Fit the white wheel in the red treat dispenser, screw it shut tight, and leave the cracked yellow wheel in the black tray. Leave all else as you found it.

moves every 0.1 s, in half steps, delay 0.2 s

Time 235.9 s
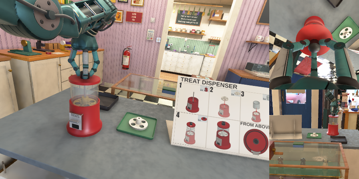C520 R456537389500600500599500483033t500475652i522513651m479512652e451493325

R500500500500594500500t500494500i505503500m495503500
R499500498500604500500t500494500m495503500
R499500498500604500500t500504501i498499501m503498501
R497500499500604500500t500504501i498499501m503498501
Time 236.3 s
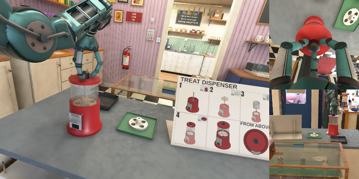C520 R456537389500600500578500437040t500471652i525514651m476514652e450502320

R498500501500596500500t500505500i497498501
R498500501500578500500i496498500m503498499
R500500500500554500500t500509496i490494496m511494495
R500500500500530500500t500518492i479488489m522488488
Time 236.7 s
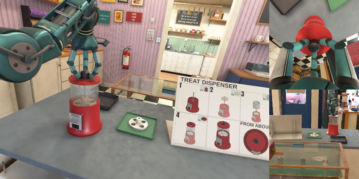C520 R456537389499600500513500401035t500475653i523513653m478513653e443512316

R500500500499508498500t500522490i476486485m525485485
R500498500499480498500t500519492i478487488m523487488
R499498498500452500500t500517492i480489489m521488488
R501498497500424500500t500516493i482490491m519489490
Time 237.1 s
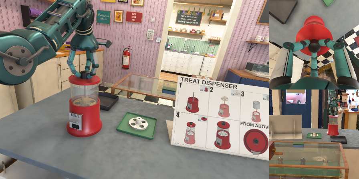C520 R455537389500600500505500400029t500478652i521512651m480511651e442512316

R502498499500406500500t500515494i483490492m518490491
R502498499500396500500t500514494i484491492m517490491
R502498499500394500500t500513494i485491492m516491492
R502500499501394502500t500513495i486492493
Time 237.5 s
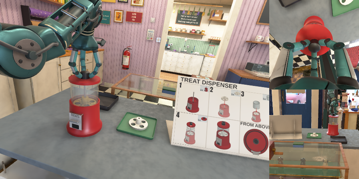C520 R455537389500600500554499416030t500477652i521512651m480511652e446509317

R500500500499400503500t500508497i491495496m509495496
R500498500499418503500t500501500i498499500m502499500
R500498500500442500500t500499500i501500500m499500500
R500500500500470500500t500499500i501501500m499500500
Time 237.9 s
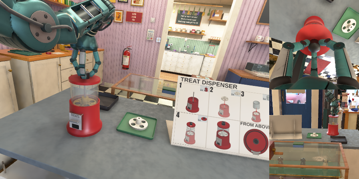C520 R456537388500600500597500477031t500477652i521512652m480512652e451494324

Rt500498499i502501499m499501499
Ri502501500m498501500
Rt500494500i505503500m494503500
Rt500494501
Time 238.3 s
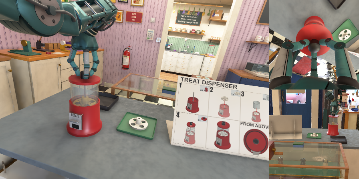C520 R455537388500600500600500490035t500475652i523513652m478513652e451491325

hold
R500498500500502500500
R500500500500516500500t500499500
R500500500500536500500i501500501
